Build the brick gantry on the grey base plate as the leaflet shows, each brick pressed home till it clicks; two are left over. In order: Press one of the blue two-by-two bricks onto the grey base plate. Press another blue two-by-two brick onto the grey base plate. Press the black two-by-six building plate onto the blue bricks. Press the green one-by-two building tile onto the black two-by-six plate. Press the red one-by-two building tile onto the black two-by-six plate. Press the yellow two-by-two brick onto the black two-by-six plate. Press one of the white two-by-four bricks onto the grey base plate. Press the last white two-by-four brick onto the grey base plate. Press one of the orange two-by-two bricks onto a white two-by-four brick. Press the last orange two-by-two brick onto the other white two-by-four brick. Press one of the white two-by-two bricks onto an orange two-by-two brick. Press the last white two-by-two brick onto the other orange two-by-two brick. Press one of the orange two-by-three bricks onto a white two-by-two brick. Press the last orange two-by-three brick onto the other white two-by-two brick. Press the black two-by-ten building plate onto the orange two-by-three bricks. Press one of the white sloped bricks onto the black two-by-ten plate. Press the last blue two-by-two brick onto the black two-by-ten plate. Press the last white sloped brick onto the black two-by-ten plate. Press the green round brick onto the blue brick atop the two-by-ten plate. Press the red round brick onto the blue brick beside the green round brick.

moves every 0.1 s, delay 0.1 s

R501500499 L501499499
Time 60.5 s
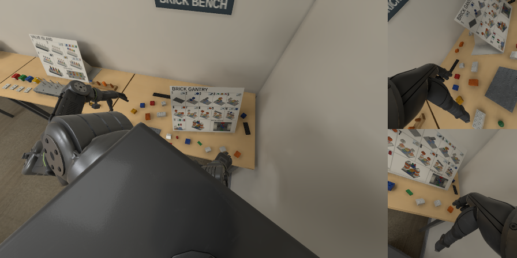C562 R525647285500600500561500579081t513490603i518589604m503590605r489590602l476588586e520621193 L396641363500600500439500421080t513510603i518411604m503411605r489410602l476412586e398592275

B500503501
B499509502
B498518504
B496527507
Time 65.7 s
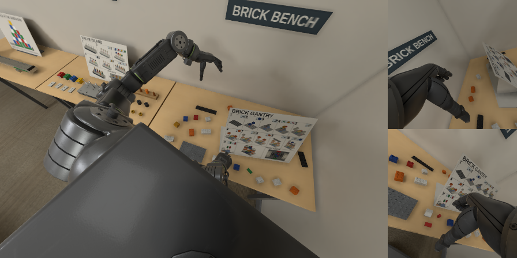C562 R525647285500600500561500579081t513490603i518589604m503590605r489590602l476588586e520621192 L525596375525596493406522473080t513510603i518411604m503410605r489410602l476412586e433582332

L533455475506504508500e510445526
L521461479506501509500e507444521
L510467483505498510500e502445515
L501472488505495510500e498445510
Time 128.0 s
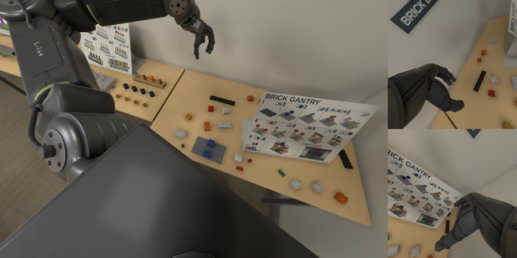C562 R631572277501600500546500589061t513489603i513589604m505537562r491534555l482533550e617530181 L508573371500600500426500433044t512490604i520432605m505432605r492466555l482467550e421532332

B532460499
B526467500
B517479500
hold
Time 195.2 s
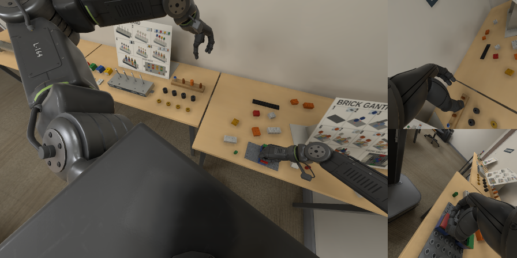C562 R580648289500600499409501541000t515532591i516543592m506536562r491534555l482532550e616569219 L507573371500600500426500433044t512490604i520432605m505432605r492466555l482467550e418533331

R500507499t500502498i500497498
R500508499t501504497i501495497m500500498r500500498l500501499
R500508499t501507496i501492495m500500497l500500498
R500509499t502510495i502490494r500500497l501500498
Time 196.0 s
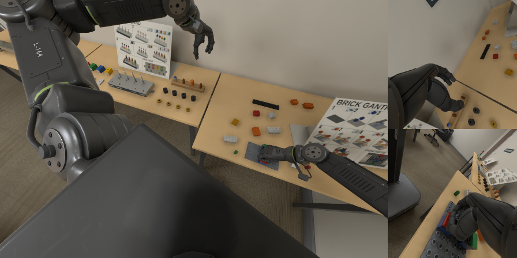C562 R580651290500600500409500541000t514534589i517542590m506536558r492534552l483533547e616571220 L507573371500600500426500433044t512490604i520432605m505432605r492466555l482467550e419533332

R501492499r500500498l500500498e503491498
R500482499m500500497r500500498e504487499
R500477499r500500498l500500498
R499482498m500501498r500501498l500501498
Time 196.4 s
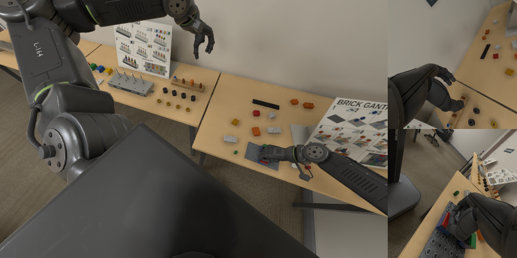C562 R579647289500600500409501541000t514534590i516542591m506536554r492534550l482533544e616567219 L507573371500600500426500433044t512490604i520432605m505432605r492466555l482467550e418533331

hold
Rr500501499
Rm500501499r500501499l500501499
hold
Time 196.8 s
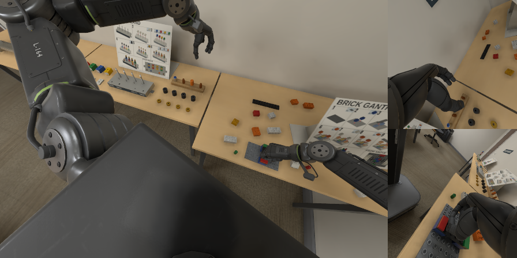C562 R580645289501600500409501541000t514534590i516542591m506537553r492535548l482535543e617566218 L507573371500600500426500433044t512490604i520432605m505432605r492466555l482467550e418533331

Rt501505497i501495497m500501498r500501498l500501499
Rt501501499i500499499m499500500r500501499
Rm500500501r500501500l500500501
Rt501498503i500503504m500498504
Rt500489510i498518513m499496518r500499501
Rt495470514i499534515m498513542r500500503l501499502
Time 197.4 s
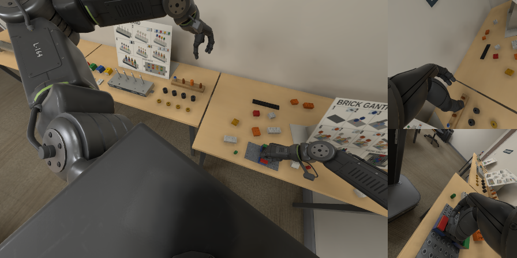C562 R579645289501600500409501541000t515531594i516547597m505535557r492536547l481535543e617566218 L507573371500600500426500433044t512490604i520432605m505432605r492466555l482467550e418533331

Rt497461510i502543507m499540547r500497504l500499502
Rt499467503i503529500m500549534r500500505l500499503
Rt502482499i505515498m501542513r500499503l500498505
Rt501493499r500500502
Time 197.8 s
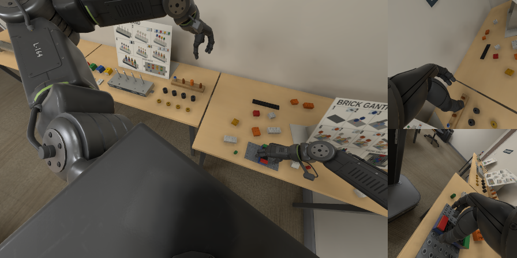C562 R579645289501600500409501541074t512494604i517586605m504574605r492534552l481534546e617566218 L507573371500600500426500433044t512490604i520432605m505432605r492466555l482467550e418533331

Rm501510500r500500502l501499503
hold
Rr500500502
Rl500500501
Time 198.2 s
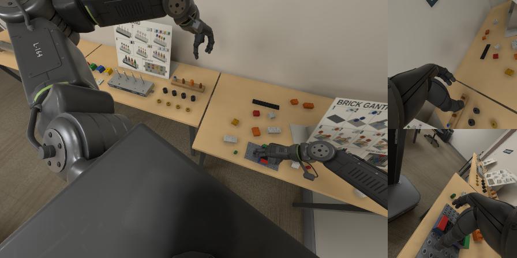C562 R579645289501600500409501541081t513490603i520589604m505589606r492534555l482532550e617566218 L507573371500600500426500433044t512490604i520432605m505432605r492466555l482467550e418533331

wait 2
R499489500500505500500t500506501i500495501m500498500
R498478502500511500500t500512501i500489501m500493500
R496465510501521500500t500515501i500486501m500489500
R492457519501529500500i500489500m500489500e505469501
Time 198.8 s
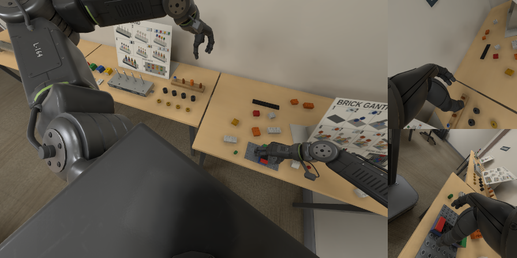C562 R579638291501600500416501554064t513502605i520577605m505581605r492534555l482532550e618563217 L507573371500600500426500433044t512490604i520432605m505432605r492466555l482467550e418533331

R488457532501535500500t500505500i500496500m500490500
R483462541500537501500t500502500i500497500m500495500
R480471549500538501500t500502500i500499500m500500499
R478479554500539501500t500501500m500498500
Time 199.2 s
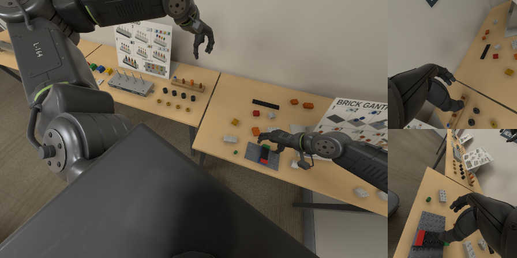C562 R574626305501600499445502583055t513506605i520573605m505575605r492534555l482532550e618552224 L507573371500600500426500433044t512490604i520432605m505432605r492466555l482467550e418533331

R477487557501539501500
R477494558502540500500
R477502558502540500500
R478509558502540500500
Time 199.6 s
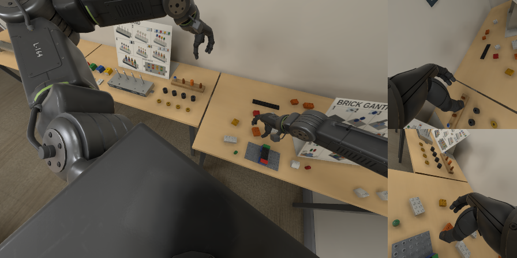C562 R567625324500600498485502599054t513506605i520573605m505573605r492534555l482532550e611554240 L507573371500600500426500433044t512490604i520432605m505432605r492466555l482467550e418533331

R479517556501540500500e459530554
R480525552501540499500
R482535546501540499500
R485543538501539499500
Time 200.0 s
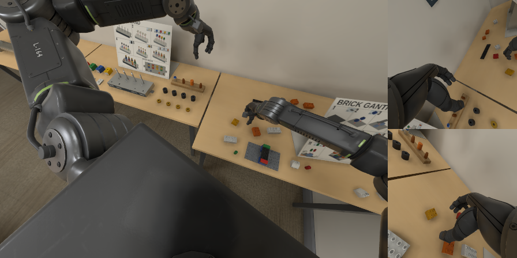C562 R561633341499600498529502596054t513506605i520573605m505573605r492534555l482532550e597564257 L507573371500600500426500433044t512490604i520432605m505432605r492466555l482467550e418533331

R489545526501535499500
R493543514501530499500
R496534505501521499500
R498525500501513499500e477516508
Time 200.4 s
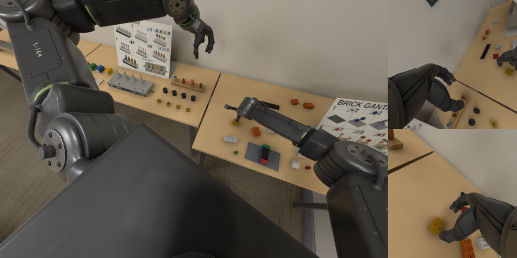C562 R558645347499600499556501583054t513506605i520573605m505573605r492534555l482532550e582575264 L507573371500600500426500433044t512490604i520432605m505432605r492466555l482467550e418533331

R500515498
hold
hold
hold
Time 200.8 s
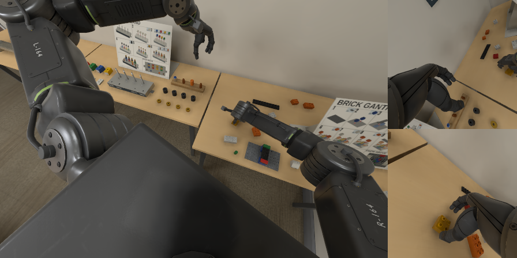C562 R558649347500600500560500580054t513506605i520573605m505573605r492534555l482532550e579577265 L507573371500600500426500433044t512490604i520432605m505432605r492466555l482467550e418533331

hold
R499505497500501500500t500502500i500497500m500497500e496508498
R498510495t500504500i500495500m500495500e494515496
R497514495t500504500m500495500e492519495
R498514496501501500500t500504500i500495500m500495500e492517495
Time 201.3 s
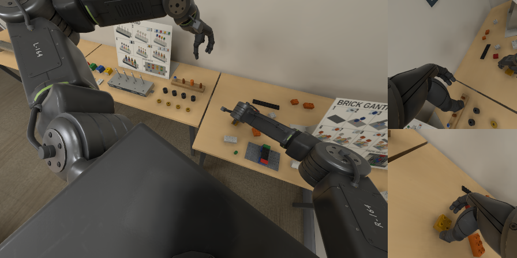C562 R558651346500600499561501579048t513509605i520569605m505569606r492534555l482532550e578581264 L507573371500600500426500433044t512490604i520432605m505432605r492466555l482467550e418533331

R499511498t500504500i500495500m500495500e493514496
R500507498t500504500i500495500m500495500e494511497
Rt500504500i500495500m500494500
R500501498t500504500i500495500m500494500
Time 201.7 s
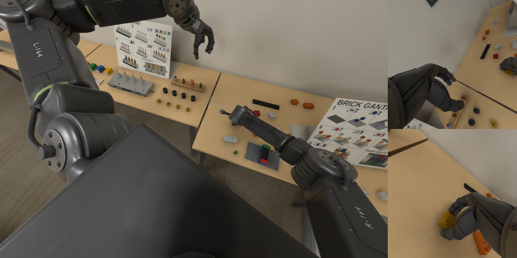C562 R557655346500600500561500579037t513514605i520563605m505562606r492534555l482532550e577585263 L507573371500600500426500433044t512490604i520432605m505432605r492466555l482467550e418533331

Rt500504500i500495500m500494500
Rt500504500i500495500m500494500
Rt500505500i500495500m500494500
Rt499500500i500495500m500500499
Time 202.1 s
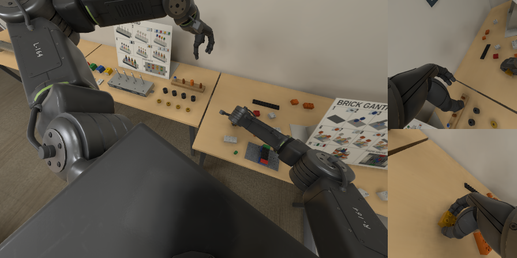C562 R557655346500600500561500579029t513516605i520558606m505557606r492534555l482532550e577585263 L507573371500600500426500433044t512490604i520432605m505432605r492466555l482467550e418533331

Rt500505499i500498499m500497498
Rt501514497i499495498m500494497r500500499l500501498
Rt502522494i499492497m500490496r500500497l501500498
Rt502523494i499491498m499489497
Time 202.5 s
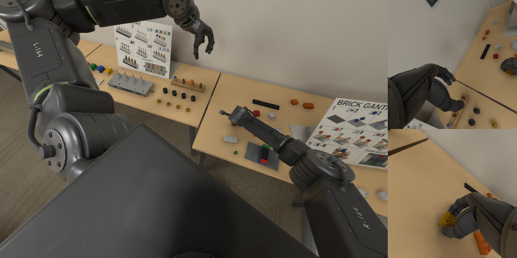C562 R557655346500600500561500579028t513517605i520557605m505557605r492534555l482533549e577585263 L507573371500600500426500433044t512490604i520432605m505432605r492466555l482467550e418533331

Ri499490497m499489496l501500498
Rr500500498
R500493498r500500498l500500498
R501482498500499500500m500489496r499500498l500500498
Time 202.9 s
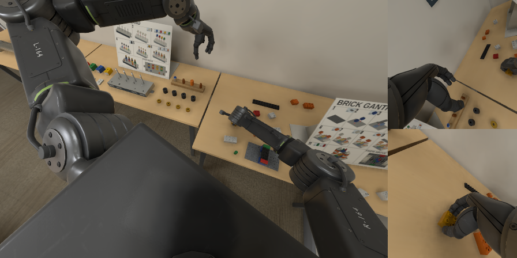C562 R557655346500600500561500579026t513517604i520556605m505556605r492534552l483533547e577585263 L507573371500600500426500433044t512490604i520432605m505432605r492466555l482467550e418533331

R505470491500498500500
R512461479500496500500r500500498l500500498
R519460465500494500500
R526465452499493501500e555480464
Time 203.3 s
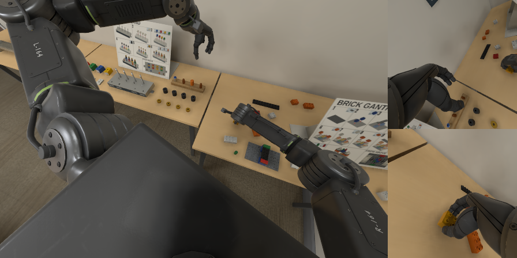C562 R560646342500600501559499581026t513517604i520556605m506556605r492534550l482533545e587581258 L507573371500600500426500433044t512490604i520432605m505432605r492466555l482467550e418533331

R530474444499492501500r500501498l500501499e554482456
R532482439499492501500e551484449
R533488437499492500500e546486444
R533494436499492500500e540488440
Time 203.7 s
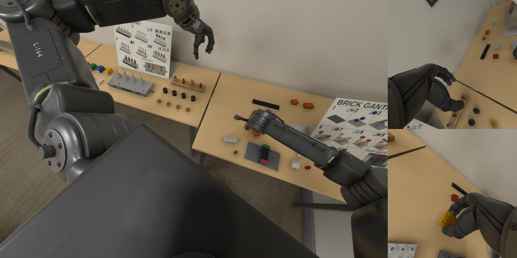C562 R570636323500600501551499586026t513517604i520556605m506556605r492535548l482534544e604575243 L507573371500600500426500433044t512490604i520432605m505432605r492466555l482467550e418533331

R533499437498492501500e534489438
R531504440498493501500r499501499l500501499e527490439
R527510449499494501500e519493447
R520515461499495500500
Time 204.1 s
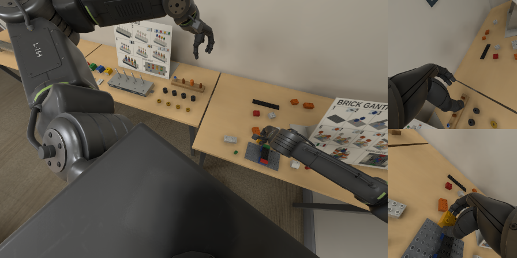C562 R580637304500600500544500590026t513517604i520556605m506556605r491535547l482535543e614572223 L507573371500600500426500433044t512490604i520432605m505432605r492466555l482467550e418533331

R512518475499496501500
R506516487
R502512494
R500507498
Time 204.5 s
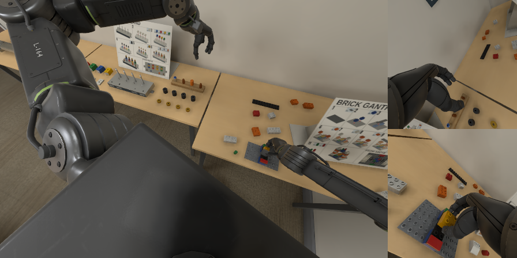C562 R583643298499600499540501591026t513517604i520556605m506556605r491536547l482535543e615573217 L507573371500600500426500433044t512490604i520432605m505432605r492466555l482467550e418533331

R500504499
hold
hold
hold
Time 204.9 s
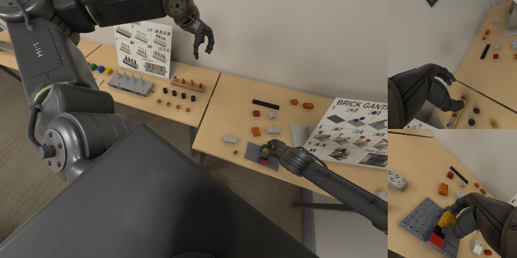C562 R583644298499600499540502591026t513517604i520556605m506556605r491536547l482535543e615574217 L507573371500600500426500433044t512490604i520432605m505432605r492466555l482467550e418533331

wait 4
R501502499500500498500
R502504499
R502505499500499498500
R501505499
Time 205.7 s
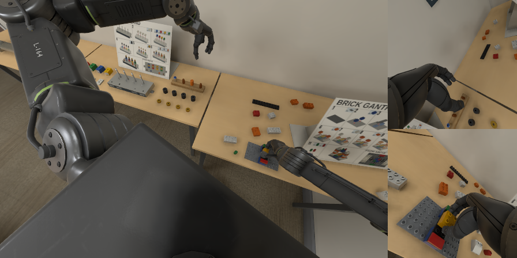C562 R584645298500600499540501592026t513517604i520556605m506556605r491536547l482535543e614574217 L507573371500600500426500433044t512490604i520432605m505432605r492466555l482467550e418533331

R500503499500500499500
R499502498
R499501500
R500501501
